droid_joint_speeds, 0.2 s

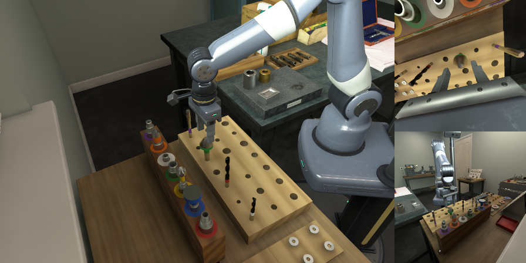R joints -16 29 86 0 64 -20, 488 124 951, 1 1 -100, 58 -81 0, 53. Torso joints 460. Base. Camera 387 722 1506, 15 -73 -67, -99 -15 -6

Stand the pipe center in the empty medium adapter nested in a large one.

[0.00, 0.14, 0.14, 0.00, -0.28, -0.01, 0.52, 0.000, 0.000, 0.000, 0.00]
